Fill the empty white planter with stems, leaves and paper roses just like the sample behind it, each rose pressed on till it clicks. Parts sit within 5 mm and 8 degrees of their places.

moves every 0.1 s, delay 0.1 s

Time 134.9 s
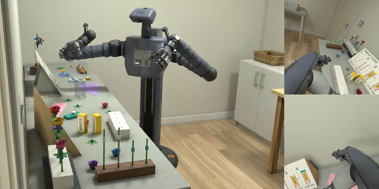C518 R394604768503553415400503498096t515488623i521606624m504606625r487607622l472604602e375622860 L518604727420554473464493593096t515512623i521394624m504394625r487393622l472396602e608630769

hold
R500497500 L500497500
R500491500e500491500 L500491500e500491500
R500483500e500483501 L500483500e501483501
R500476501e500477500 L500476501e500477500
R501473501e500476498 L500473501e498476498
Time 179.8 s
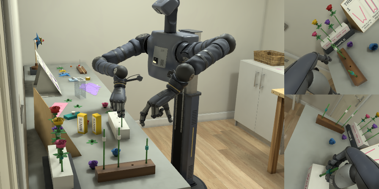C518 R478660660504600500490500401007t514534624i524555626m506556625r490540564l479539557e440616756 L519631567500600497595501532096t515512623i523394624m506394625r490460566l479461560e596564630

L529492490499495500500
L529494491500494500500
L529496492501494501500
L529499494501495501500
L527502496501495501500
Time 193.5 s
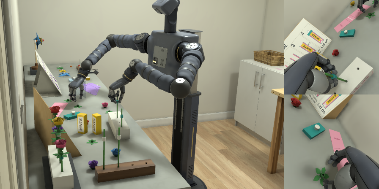C518 R401676775500600500442500419040t515519625i524574626m506574625r490540566l479539559e451595858 L470652692503600501600497499008t515465625i524443625m506443625r490460563l478461557e546615631

hold
hold
L500506500
L500512500
L501516500e503505501
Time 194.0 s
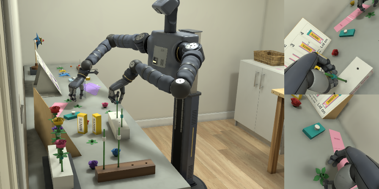C518 R401676775500600500442500419040t515519625i524574626m506574625r490540566l479539559e451595858 L470654692503600501600497499008t515465625i524443625m506443625r490460563l478461557e546617631

L501515500e503504500
L500512500
L500508500
hold
hold
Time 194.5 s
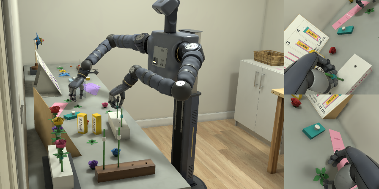C518 R401676775500600500442500419040t515519625i524574626m506574625r490540566l479539559e451595859 L470660692503600501600497499008t515465625i524443625m506443625r490460563l478461557e548619632

L500500500
hold
hold
hold
hold
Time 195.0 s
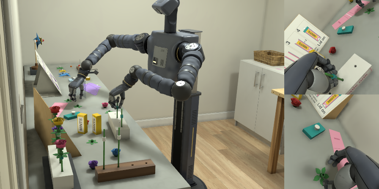C518 R401676775500600500442500419040t515519625i524574626m506574625r490540566l479539559e451595859 L470660692503600501600497499008t515465625i524443625m506443625r490460563l478461557e548619632

hold
L500498500t501498499
L500495500t500499500i500501500m500501500
L500487501t500501500i500499500m500499500
L500478500t500503500i500497500m500497500
L500470499t500504500i500496500m500496500
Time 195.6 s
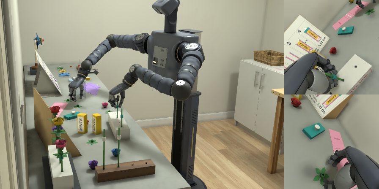C518 R401676775500600500442500419040t515519625i524574626m506574625r490540566l479539559e451595859 L470656693503600501600497499009t515466625i524442625m506442626r490460563l478461557e546617631

L500467495500499501500t500506500i500493500m500493500
L499471482500497503500t500513500i500486500m500486500r500500501l500500501
L499478466499494506500t500515500i500484500m500484500r500500502l500500502
L499483453498492510500
L499486447496490512500e543490487
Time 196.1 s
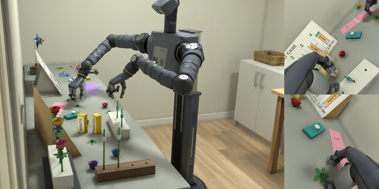C518 R401676775500600500442500419040t515519625i524574626m506574625r490540566l479539559e451595859 L470642685498600500600502503036t515479625i524428625m506428626r490460564l478461558e550611628

L499488447495489513500r500500501
L498489449495488514500l501500501
L497491450495488514500
L497492449494487513500
L498492448494486512500
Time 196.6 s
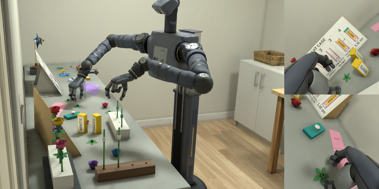C518 R401676775500600500442500419040t515519625i524574626m506574625r490540566l479539559e451595858 L469635654474596487593529524048t515485625i524422625m506422626r490460566l479461560e575607625

L497492447495486511500
L496493446497485509500
L495493446500485505500e507495499
L495493445503485500500
L494492444506485496500
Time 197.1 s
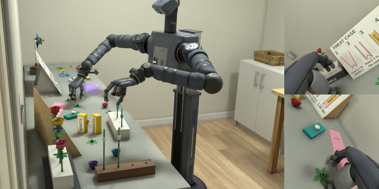C518 R401676775500600500442500419040t515519625i524574626m506574625r490540566l479539559e451595858 L468631624466590473578543545048t515485625i524422625m506422626r490460566l479461560e581606625

L494493445509485493500
L494494445510486492500
L494494446510487491500
L494494445510487491500
L494495444510487491500
